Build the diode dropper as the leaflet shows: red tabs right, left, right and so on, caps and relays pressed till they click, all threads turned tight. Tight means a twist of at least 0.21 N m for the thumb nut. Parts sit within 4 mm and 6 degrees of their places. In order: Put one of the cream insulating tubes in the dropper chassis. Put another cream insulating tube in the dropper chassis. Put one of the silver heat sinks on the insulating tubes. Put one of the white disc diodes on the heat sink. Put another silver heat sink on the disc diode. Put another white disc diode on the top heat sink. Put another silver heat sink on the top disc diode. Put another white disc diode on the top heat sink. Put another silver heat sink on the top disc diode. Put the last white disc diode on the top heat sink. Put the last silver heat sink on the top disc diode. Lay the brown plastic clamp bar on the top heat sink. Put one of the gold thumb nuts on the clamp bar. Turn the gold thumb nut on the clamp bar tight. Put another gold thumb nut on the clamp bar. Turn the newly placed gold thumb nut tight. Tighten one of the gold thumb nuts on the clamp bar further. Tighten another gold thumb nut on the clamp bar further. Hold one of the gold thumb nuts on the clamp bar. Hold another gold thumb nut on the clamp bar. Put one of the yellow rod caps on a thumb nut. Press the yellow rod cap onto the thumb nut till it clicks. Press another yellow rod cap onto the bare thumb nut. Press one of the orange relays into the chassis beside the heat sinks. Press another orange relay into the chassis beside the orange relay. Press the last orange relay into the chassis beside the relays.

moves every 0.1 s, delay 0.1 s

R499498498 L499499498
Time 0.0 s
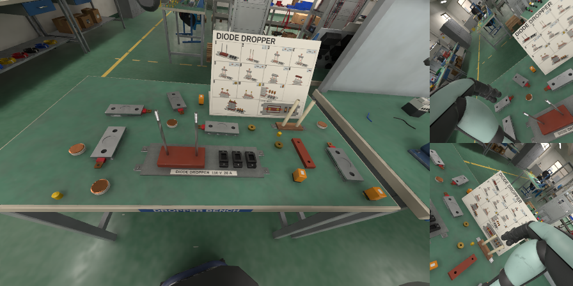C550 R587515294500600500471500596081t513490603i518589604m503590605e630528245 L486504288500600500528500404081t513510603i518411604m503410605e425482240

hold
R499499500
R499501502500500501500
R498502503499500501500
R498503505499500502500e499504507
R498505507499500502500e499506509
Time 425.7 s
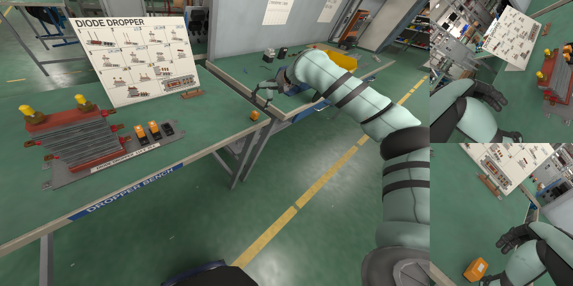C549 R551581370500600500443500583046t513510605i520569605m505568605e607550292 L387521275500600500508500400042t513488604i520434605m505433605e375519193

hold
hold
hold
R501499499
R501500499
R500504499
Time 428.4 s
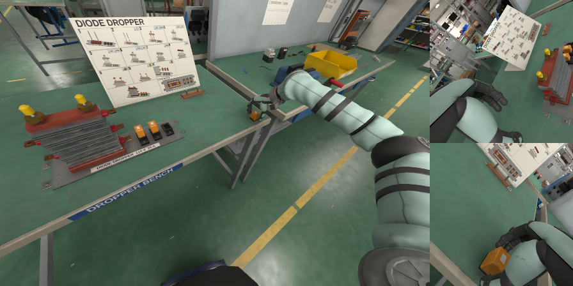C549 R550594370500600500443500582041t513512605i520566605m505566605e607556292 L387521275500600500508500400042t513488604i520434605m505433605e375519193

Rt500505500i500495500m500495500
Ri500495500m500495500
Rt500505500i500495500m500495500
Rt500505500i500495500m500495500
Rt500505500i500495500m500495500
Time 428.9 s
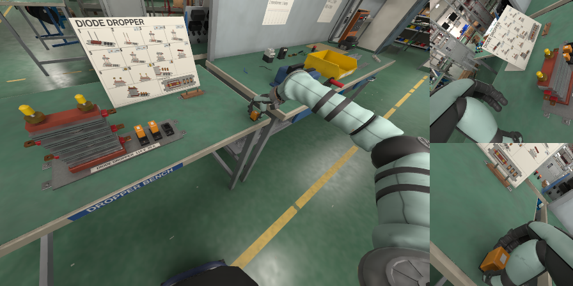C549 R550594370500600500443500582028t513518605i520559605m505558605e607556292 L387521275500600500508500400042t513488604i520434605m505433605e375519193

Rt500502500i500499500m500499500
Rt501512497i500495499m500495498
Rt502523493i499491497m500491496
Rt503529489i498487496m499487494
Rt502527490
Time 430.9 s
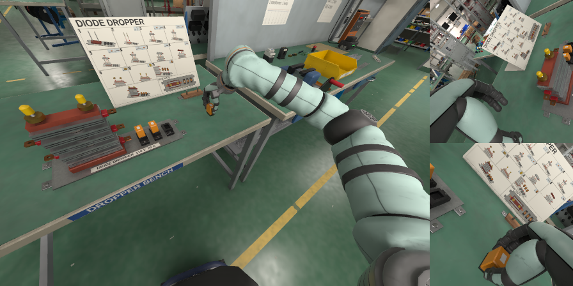C549 R500580356501600500443501582022t513521605i520556605m505556605e582552307 L387521275500600500508500400042t513488604i520434605m505433605e375519193

R450497484
R452496484
R457497486
R463498488
R470500489
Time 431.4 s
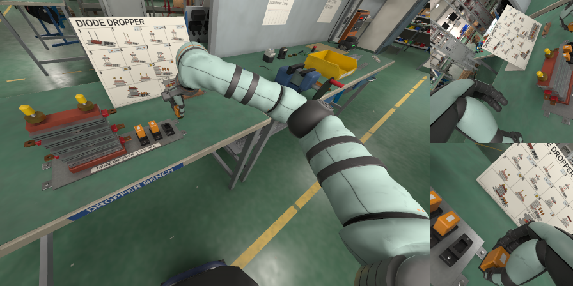C549 R473579348501600500443501582022t513521605i520556605m505556605e560551312 L387521275500600500508500400042t513488604i520434605m505433605e375519193

R477502491
R486505495
R494507497
R499504498
R501500499
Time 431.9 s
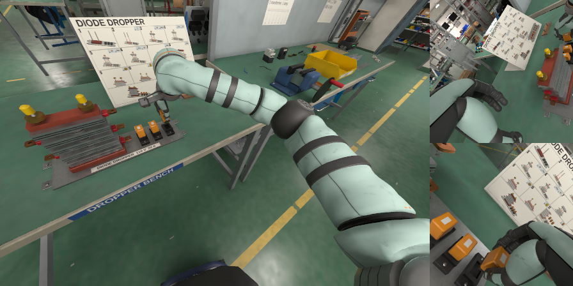C549 R464582345500600500443500582022t513521605i520556605m505556605e549552311 L387521275500600500508500400042t513488604i520434605m505433605e375519193

hold
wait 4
R503498500
hold
hold
R501500499
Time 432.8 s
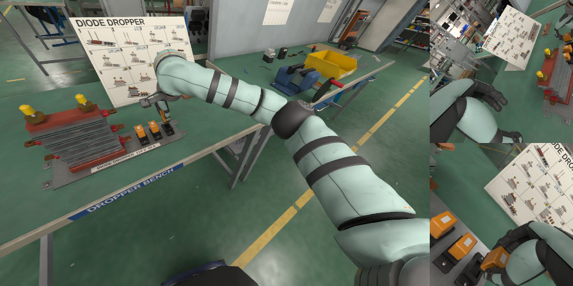C549 R464582345500600500443500582022t513521605i520556605m505556605e550552311 L387521275500600500508500400042t513488604i520434605m505433605e375519193

R501504499t503533486i497483494m500484493
R502508499t503534485i497482494m500483493
R502509499500500501500m499483492
R501508499
R501506499
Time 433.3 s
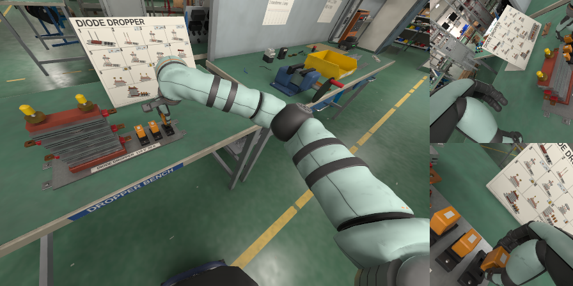C549 R464586345500600500443500582022t513522605i519556605m506556605e550554311 L387521275500600500508500400042t513488604i520434605m505433605e375519193

R501504500
R501503500
R501503499
R502505499
R502507499
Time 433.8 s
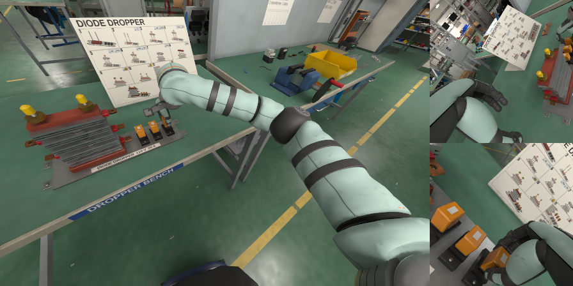C549 R464589345499600500443500582022t513522605i519556605m504556605e550556311 L387521275500600500508500400042t513488604i520434605m505433605e375519193

R502509500
R502509500
R502510500
R502508500
hold
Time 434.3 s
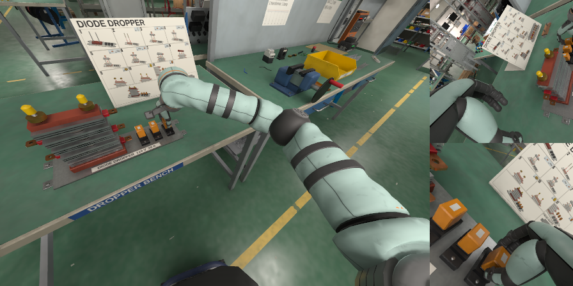C549 R464591346499600500443499582022t513522604i519556605m504556605e550558312 L387522275500600500508500400042t513488604i520434605m505433605e375519193

hold
R502505500
R502502500
R502499500
R502497499
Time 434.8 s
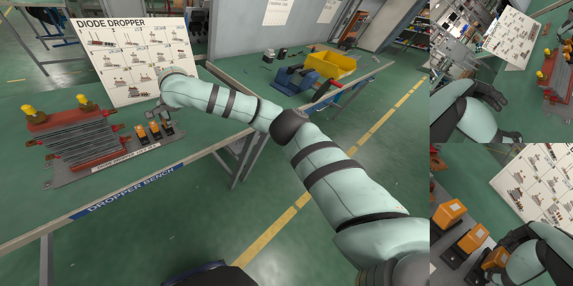C549 R464590346499600500443500582022t513522605i519556605m504555605e550558312 L387522276500600500508500400042t513488604i520434605m505433605e375519193

R502497499
Rt504534484
hold
hold
Rt502527490i499486496m500487495
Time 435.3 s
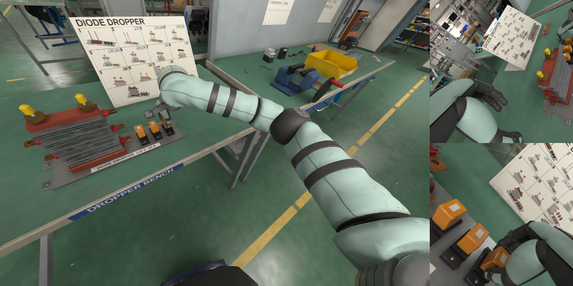C549 R464590345499600500443500582022t513522605i519557606m504556605e551557311 L387521275500600500508500400042t513488604i520434605m505433605e375519193

Rt500509498i500495499m500495499
Rt500499500i500501500m500501500
Rt500499500
Rt500499500i499502500m500502500
Rt500498500i500502500
Rt500494499i500505499m500505499
Rt500491499i501509499m501509499
Rt500493500i501506500
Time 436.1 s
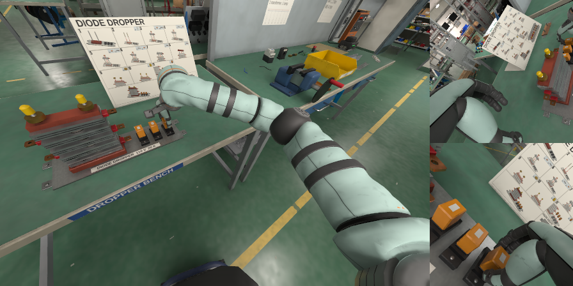C549 R464590345500600500443500582030t513518605i519560606m504559606e550557311 L387521275500600500508500400042t513488604i520434605m505433605e375519193

Rt499497500m501504500
hold
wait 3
R502496499
R502489499
R502481499
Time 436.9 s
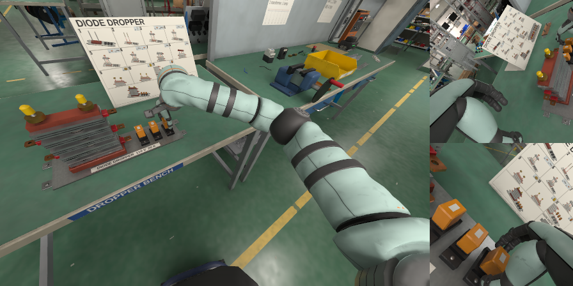C549 R464589345500600500443500582042t512512604i520566606m505566605e551557311 L387521275500600500508500400042t513488604i520434605m505433605e375519193

R507471498
R514465497
R526463495500501500500
R538464493
R545468492500501500500
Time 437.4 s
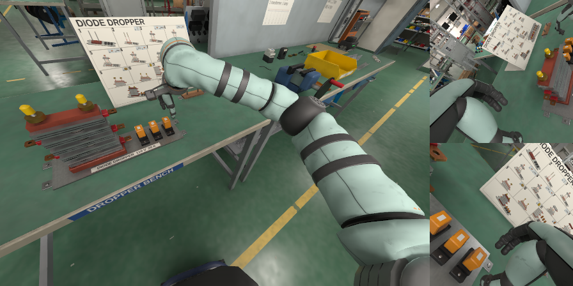C549 R470575344499600500443499582042t512512604i520566606m505566605e556548312 L387521275500600500508500400042t513488604i520434605m505433605e375519193

R548471492499502500500
R549473492499502499500
R549473491
R549473491499501499500
R549472491499502499500
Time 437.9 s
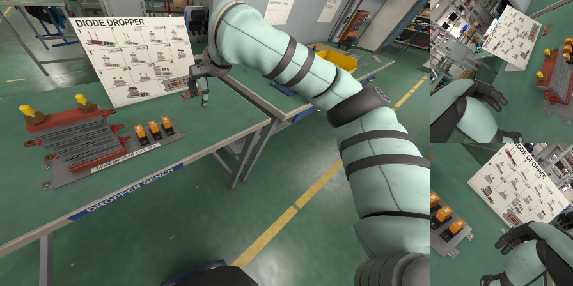C549 R495559340499600501445499584042t512512604i520566606m505566605e579539308 L387521275500600500508500400042t513488604i520434605m505433605e375519193

R549472491
R549473492499501500500
R549473492499502500500
R548473491499502499500
R548473491500502499500
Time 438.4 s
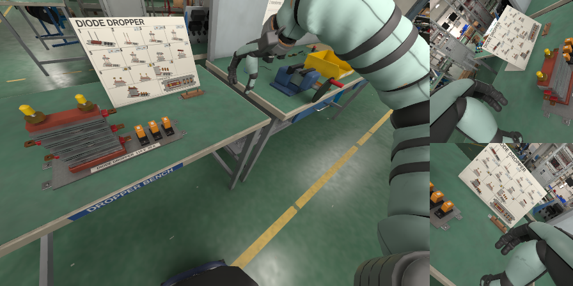C549 R522544335499600500448499585042t512512604i520566606m505566605e600531295 L387521275500600500508500400042t513488604i520434605m505433605e375519193

R549473492
R549473492499501499500
R548472491499502499500
R547473491
R544475492500501500500
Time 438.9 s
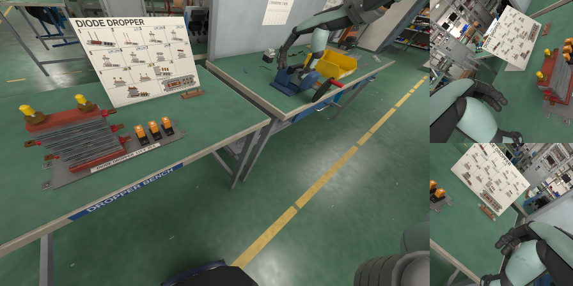C549 R550529330500600500451499587042t512512604i520566606m505566605e616524275 L387521275500600500508500400042t513488604i520434605m505433605e375519193

R536480494500501500500
R527485496
R514492497
R505497498
hold
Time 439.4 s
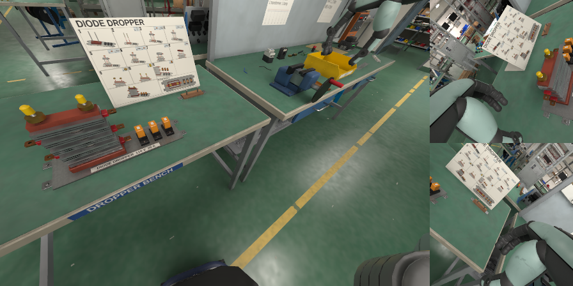C549 R564521328499600501452499587042t512512604i520566606m505566605e619523269 L387521275500600500508500400042t513488604i520434605m505433605e374519193

hold
hold
R500498499
hold
hold
R500499499500501500500
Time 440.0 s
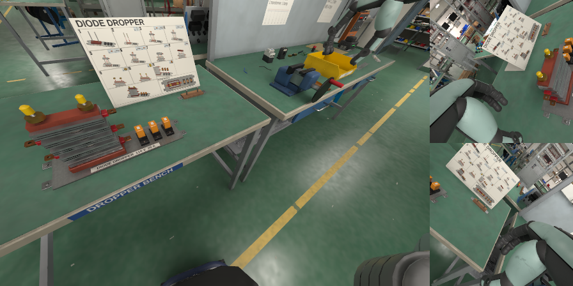C549 R564521328500600500452500588042t512512604i520566606m505566605e619523269 L387521275500600500508500400042t513488604i520434605m505433605e375519193

hold
hold
hold
hold
hold
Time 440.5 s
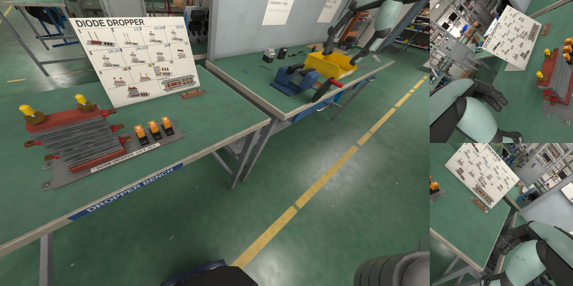C549 R564521328500600500452500588042t512512604i520566606m505566605e619523269 L387521275500600500508500400042t513488604i520434605m505433605e375519193

hold
hold
hold
hold
hold
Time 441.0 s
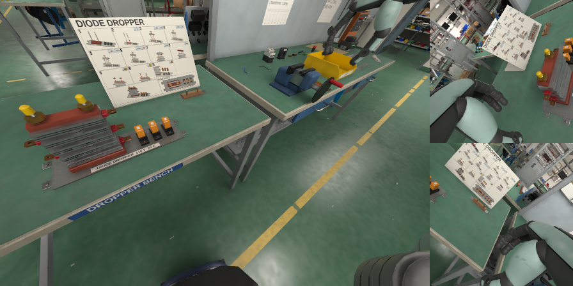C549 R564521328500600500452500588042t512512604i520566606m505566605e619523269 L387521275500600500508500400042t513488604i520434605m505433605e375519193

done
